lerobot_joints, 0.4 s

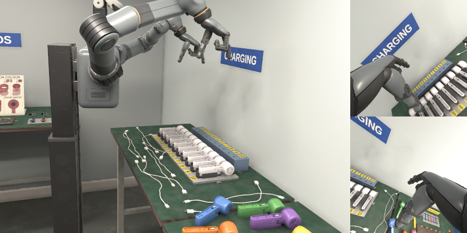R joints 41 118 -5 121 110 -75 38, 473 -324 548, 0 0 -100, 100 0 0, 71, tips 17 -13 122, 29 105 124, 6 44 75, -13 40 67. L joints 82 73 -43 133 82 -98 76, 484 114 490, 0 0 -100, -100 0 0, 71, tips 17 13 122, 29 -105 124, 6 -44 75, -13 -40 67. Torso joints 723. Base. Camera 123 -1480 627, 17 95 -25, 98 -17 5
{"right_j1.pos": 40.8, "right_j2.pos": 118.3, "right_j3.pos": -5.3, "right_j4.pos": 121.3, "right_j5.pos": 110.4, "right_j6.pos": -75.4, "right_j7.pos": 38.1, "right_grip.pos": 74, "right_thumb_x.pos": 16.8, "right_thumb_y.pos": -13.0, "right_thumb_z.pos": 121.8, "right_index_x.pos": 29.0, "right_index_y.pos": 104.9, "right_index_z.pos": 123.5, "right_middle_x.pos": 5.6, "right_middle_y.pos": 44.0, "right_middle_z.pos": 75.0, "right_ring_x.pos": -13.1, "right_ring_y.pos": 40.3, "right_ring_z.pos": 66.7, "left_j1.pos": 82.3, "left_j2.pos": 73.2, "left_j3.pos": -43.2, "left_j4.pos": 132.7, "left_j5.pos": 81.9, "left_j6.pos": -97.8, "left_j7.pos": 76.0, "left_grip.pos": 74, "left_thumb_x.pos": 16.9, "left_thumb_y.pos": 13.0, "left_thumb_z.pos": 121.9, "left_index_x.pos": 29.0, "left_index_y.pos": -104.9, "left_index_z.pos": 123.5, "left_middle_x.pos": 5.6, "left_middle_y.pos": -44.0, "left_middle_z.pos": 74.9, "left_ring_x.pos": -13.1, "left_ring_y.pos": -40.2, "left_ring_z.pos": 67.0, "t1.pos": 723.0, "forward.pos": 0.0, "left.pos": 0.0, "turn_left.pos": 0.0}

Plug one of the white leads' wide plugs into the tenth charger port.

{"right_j1.pos": 39.8, "right_j2.pos": 116.7, "right_j3.pos": -5.6, "right_j4.pos": 120.1, "right_j5.pos": 108.1, "right_j6.pos": -75.5, "right_j7.pos": 39.5, "right_grip.pos": 74, "right_thumb_x.pos": 16.8, "right_thumb_y.pos": -12.7, "right_thumb_z.pos": 121.9, "right_index_x.pos": 29.1, "right_index_y.pos": 104.9, "right_index_z.pos": 123.5, "right_middle_x.pos": 5.6, "right_middle_y.pos": 44.0, "right_middle_z.pos": 74.9, "right_ring_x.pos": -13.1, "right_ring_y.pos": 40.3, "right_ring_z.pos": 66.6, "left_j1.pos": 82.5, "left_j2.pos": 73.1, "left_j3.pos": -43.2, "left_j4.pos": 132.6, "left_j5.pos": 82.0, "left_j6.pos": -97.9, "left_j7.pos": 76.0, "left_grip.pos": 74, "left_thumb_x.pos": 16.9, "left_thumb_y.pos": 12.7, "left_thumb_z.pos": 122.0, "left_index_x.pos": 29.1, "left_index_y.pos": -105.0, "left_index_z.pos": 123.5, "left_middle_x.pos": 5.6, "left_middle_y.pos": -44.0, "left_middle_z.pos": 74.8, "left_ring_x.pos": -12.9, "left_ring_y.pos": -39.5, "left_ring_z.pos": 67.3, "t1.pos": 722.1, "forward.pos": -0.1, "left.pos": 0.0, "turn_left.pos": 0.0}
